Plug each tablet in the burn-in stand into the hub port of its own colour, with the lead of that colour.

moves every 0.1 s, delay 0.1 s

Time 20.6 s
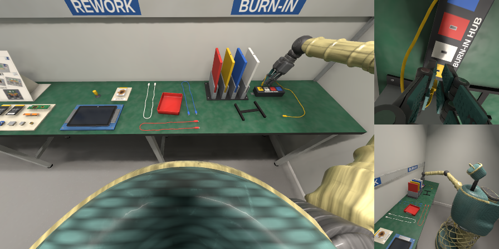C554 R630628431470596499503500400012e655545314

R500499500
R500499501
R500499500
hold
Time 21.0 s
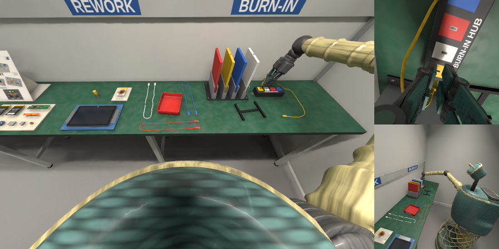C554 R631628431470595499503499400012e655545314

hold
hold
R499500500
R500502499
R500504498
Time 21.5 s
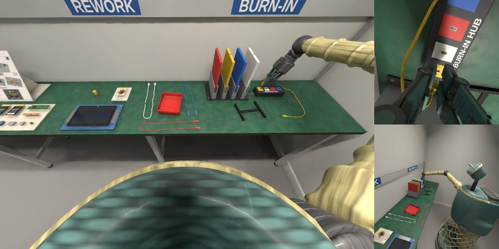C554 R631628431470596499503500400012e655545314

R500504498
R500504499
R500504498
R499504498
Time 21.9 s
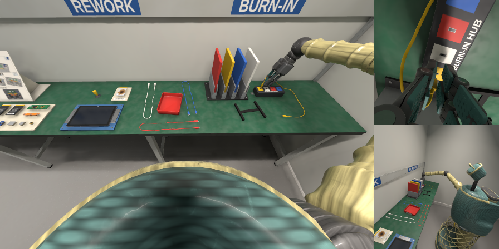C554 R631631430470595499503500400012e656546314

R499504499
R500504500
R500503500
R499502500
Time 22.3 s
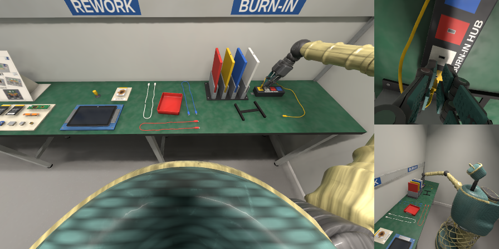C554 R631633430470595499503499400012e656546314

R499502499
R499503499
R499504500
R499505500
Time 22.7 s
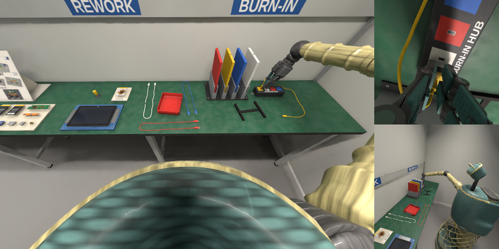C554 R631634430470595499503500400012e656547315

R499506500
R499507500
R499508500
R499508500
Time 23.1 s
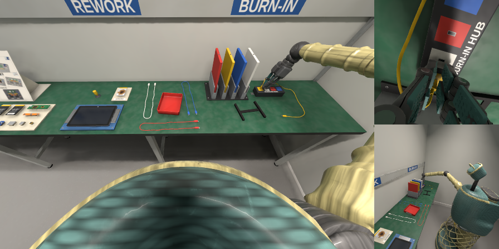C554 R631635430470595499503500400012e656548315

R499509500
R499510500
R500511500
R500501501500500499500
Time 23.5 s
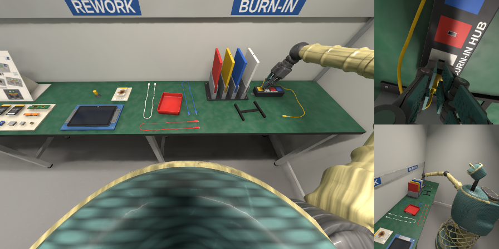C554 R631635431469595499503500400012e656548316

hold
hold
hold
R499501501
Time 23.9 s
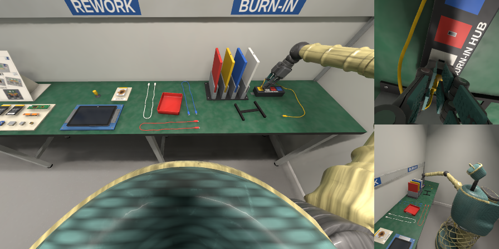C554 R631635430469595499503500400012e656548315

hold
R499500500
R499499500
R499498500500500499500
R499498500500500499500
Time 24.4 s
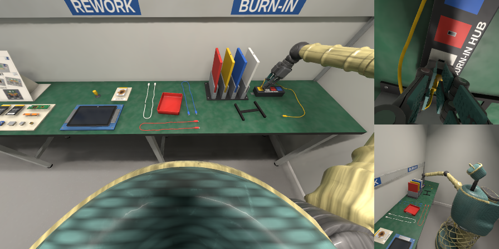C554 R631635430470595499503500400012e655547315

hold
hold
R500498500500500500520
hold
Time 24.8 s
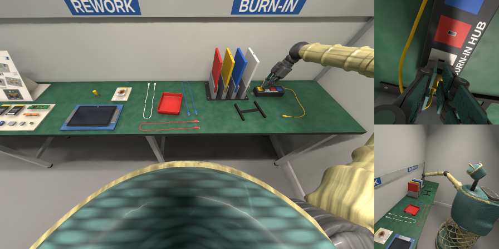C554 R631635430471596499503500400013e655547315

R499498500
hold
R501494500
R505481500
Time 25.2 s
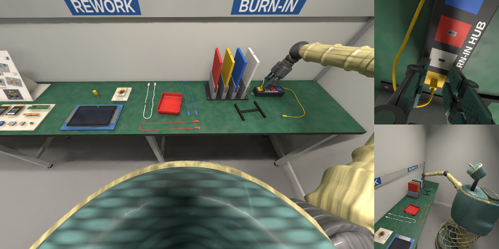C554 R631634430471596499503500400032e655546314

R508466500
R510454500
R511451499499504501500e501485492
R508455496496513503500e503488490
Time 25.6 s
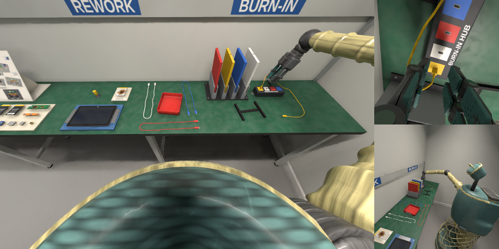C554 R636616430470595499500499400032e656540312

R506465491493522504500e506491487
R506477482491529506500e512493479
R507490474489533507500e517497472
R509502468487533508500e520503469
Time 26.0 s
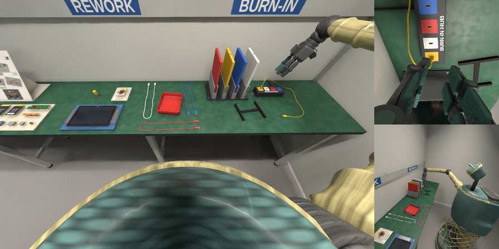C554 R639605423462593501461485409032e661537302

R508511468486533508500e520507468
R507514469485533508500e519510468
R506513469484532508500
R506512469484532508500
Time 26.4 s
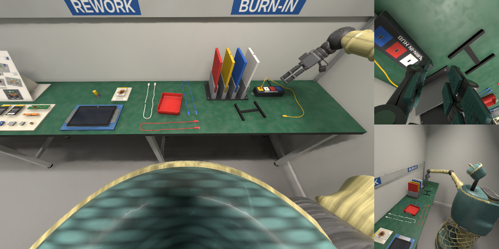C554 R643611409452588503426461445032e670541288

R505511471483531508500
R505511472482530509500
R505510473481530509500
R506510474480530509500
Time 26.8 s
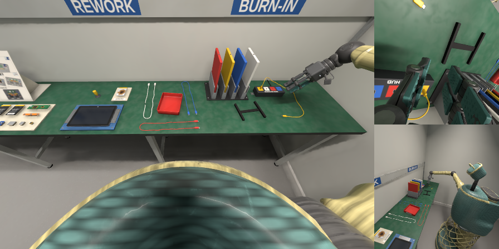C554 R646616396443582505418443497032e676546275

R506509475480529509500e511518474
R506510476479528509500e510520475
R506510476478528509500e509521476
R506509478477527509500
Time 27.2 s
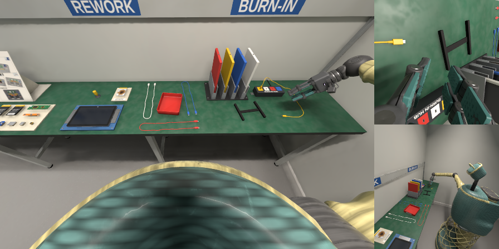C554 R649621386435575507436440549032e680555263

R507509478476526510500
R508509480476526510500
R507511481475525510500
R503515484475524510500
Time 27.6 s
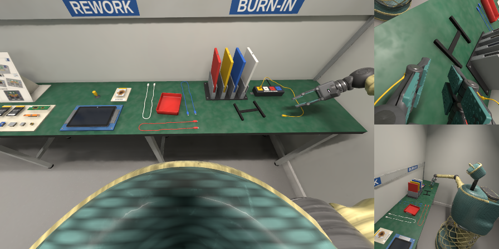C554 R651626377426567508472459587032e680565254

R499521489474524510500
R493523497474523510500
R490523502477519508500
R489519503486511504500
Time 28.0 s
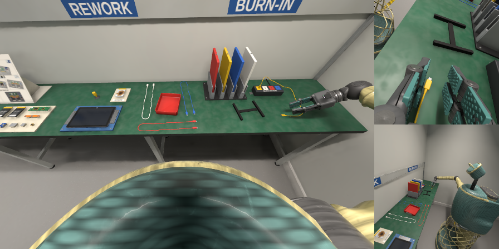C554 R647636375420559509508494600032e677566255

R490512501495504501500
R492504499499501500500
hold
hold
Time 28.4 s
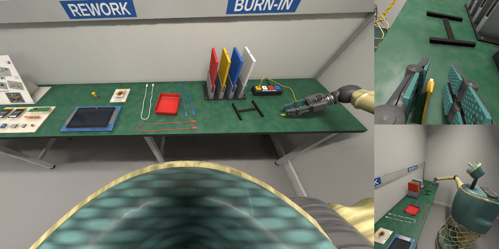C554 R644640376419558510511499599032e676564257

hold
hold
hold
R500502497
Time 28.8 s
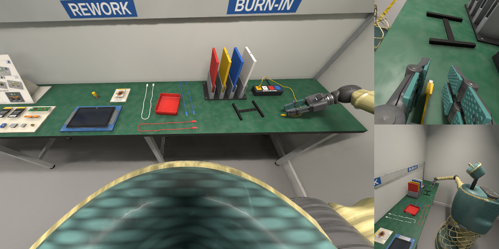C554 R645639376420559510511499599032e677564257

R500503496
hold
hold
hold
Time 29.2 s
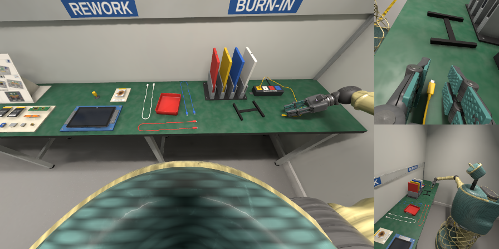C554 R646640375420559510511499599032e679564257

R500501499500500500487
R500503499
R499504499499500500500
R499505499
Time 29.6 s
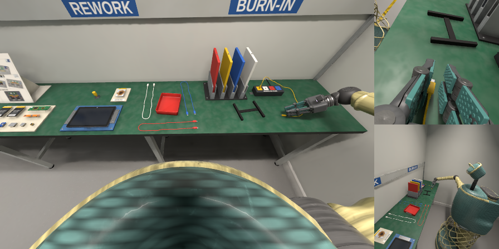C554 R647641376420559509511500599019e679563258

R499505499
R498506498
R498505498
R499505499
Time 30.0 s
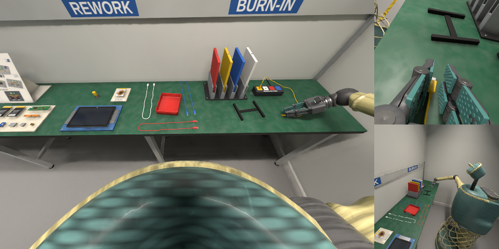C554 R647643375419559509511500599019e679562259

R499504499
R499503499
R499502499
R499499499
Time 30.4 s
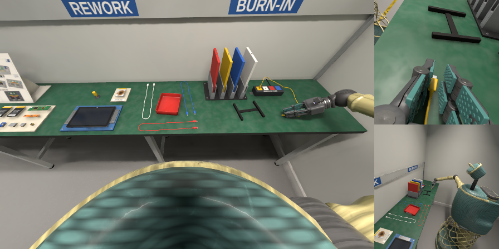C554 R647645376419558509511500599019e678562260

hold
hold
hold
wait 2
R498500499500500500481
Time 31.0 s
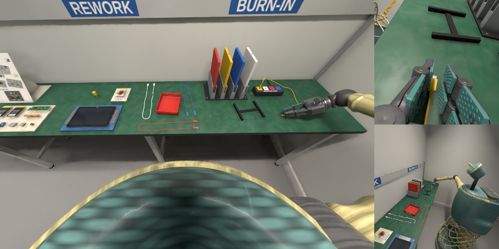C554 R647644376419559509511500599019e679562260

hold
R499499498
hold
hold
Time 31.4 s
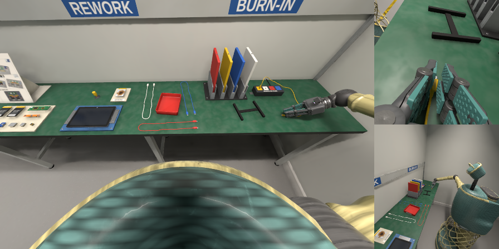C554 R647644375419558509511500599012e678562259

R498500499
hold
hold
hold
hold
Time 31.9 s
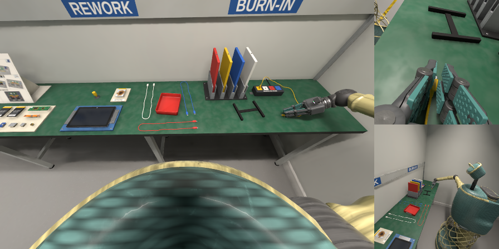C554 R646644375419558509511500599012e678562259

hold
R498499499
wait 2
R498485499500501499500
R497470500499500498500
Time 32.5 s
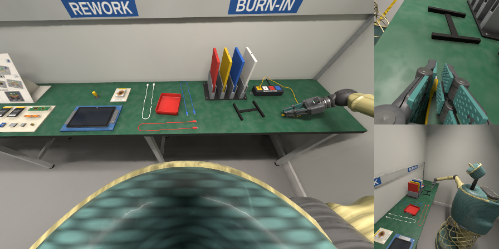C554 R646644375420559509512500599012e678563257

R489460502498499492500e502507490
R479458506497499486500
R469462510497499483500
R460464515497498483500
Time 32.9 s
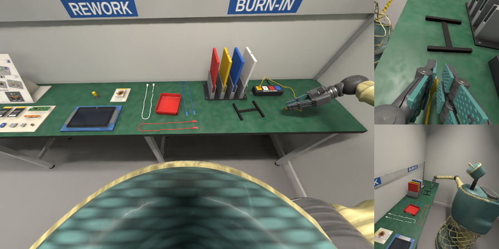C554 R639627378429570508511501599013e677561256

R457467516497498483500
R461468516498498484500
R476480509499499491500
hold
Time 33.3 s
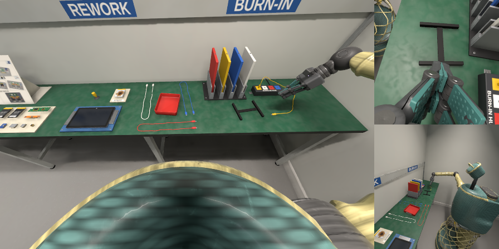C554 R622613384448585503508502600000e670538266

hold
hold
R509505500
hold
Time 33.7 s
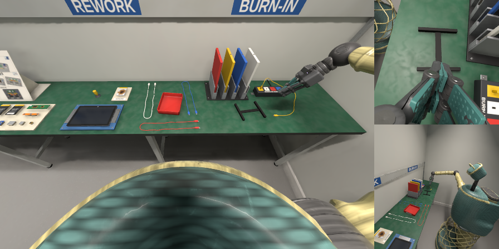C554 R628611384449586503509502600000e678540266

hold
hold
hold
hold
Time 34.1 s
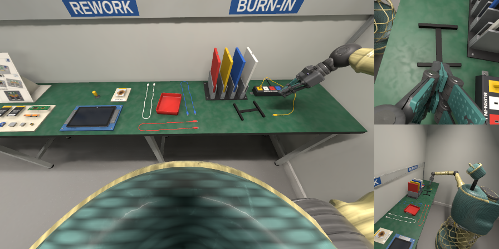C554 R626613384447585503509502600000e673540266

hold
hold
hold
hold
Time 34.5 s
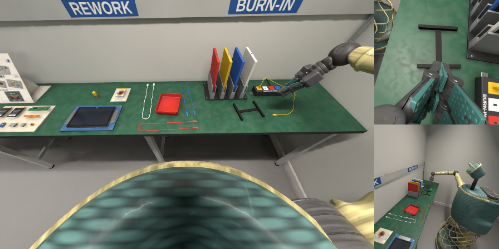C554 R624612384448585503509502600000e673539266

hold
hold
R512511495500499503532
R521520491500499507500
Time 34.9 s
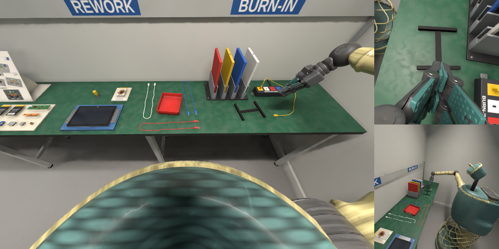C554 R628612384448585503508502600000e679542265

R528528488501498512500
R526530487502497515500
R519531487502497516500
R510531490502497515500
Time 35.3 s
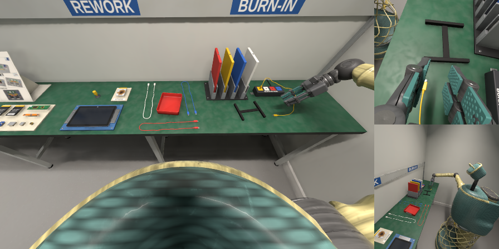C554 R638625379432573502505502600032e679556260

R499529494502497513500
R490525498502498511500
R487519499501499506500
R488512499
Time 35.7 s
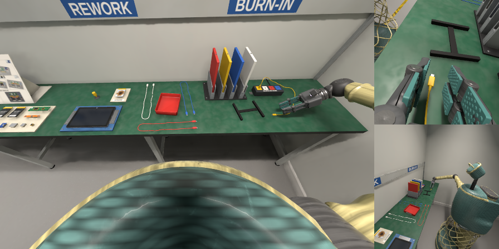C554 R635639377419559501501500600032e674559264

R491504499
R494500498500500500500
R497499499
hold
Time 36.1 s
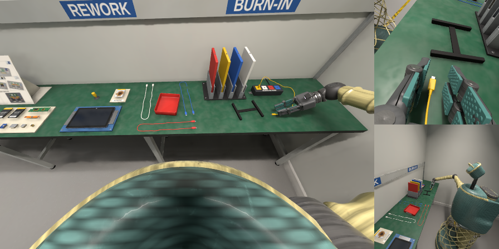C554 R631641377419558501500500600032e674559265

hold
hold
R502502499
R503503499
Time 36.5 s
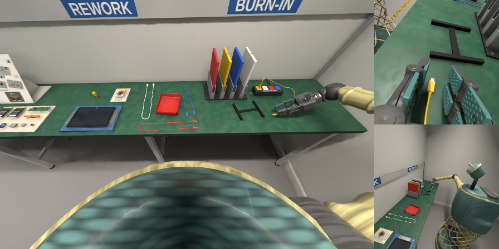C554 R634640377419558501501500600032e676558265

hold
hold
R502502500500500500486
R501504500500499500500
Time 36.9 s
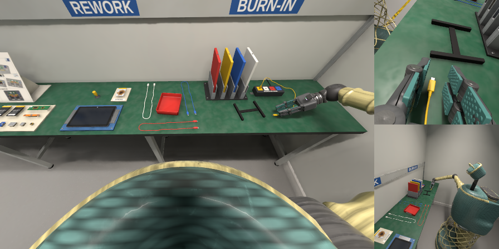C554 R637640377419558501500500600032e679558266

R499505499
R497505499500499499500
R497505499500498499500
R498504500e499501504
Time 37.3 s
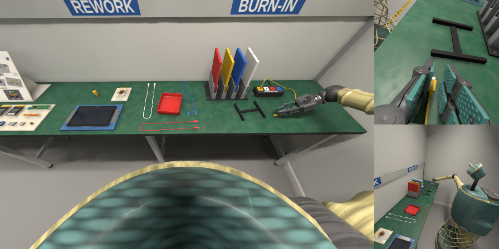C554 R637642377419559499499500600018e679558268

R499504500
R500504499
R499504500
R499503500
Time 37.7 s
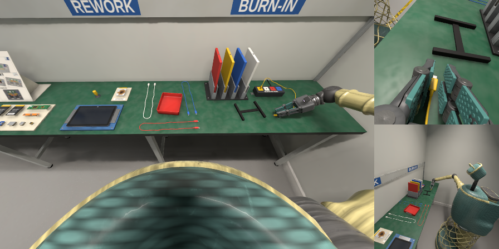C554 R637644377419559498498500600018e679558269

R499499500
hold
hold
hold
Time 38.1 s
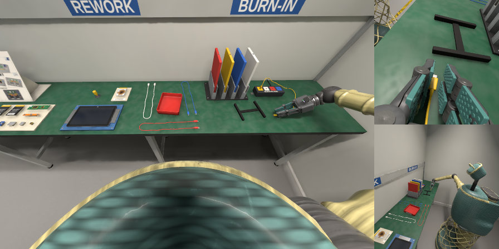C554 R637644377419559498498500600018e679558269

hold
hold
R498500499500500500482
R498499499
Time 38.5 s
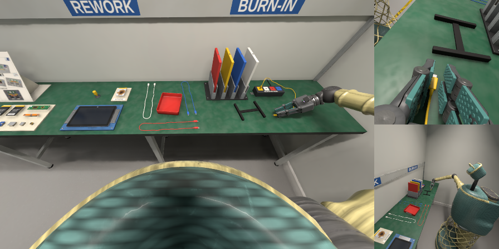C554 R636644377419559498498500600018e678558269

hold
hold
hold
hold
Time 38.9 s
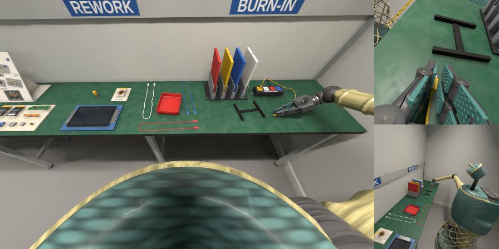C554 R636644377419559498498500600011e678558268

hold
hold
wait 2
R498499500
hold
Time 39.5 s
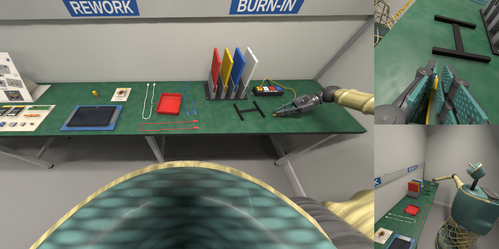C554 R635644377419559498498500600011e677558268

hold
R499500499
hold
R499499499
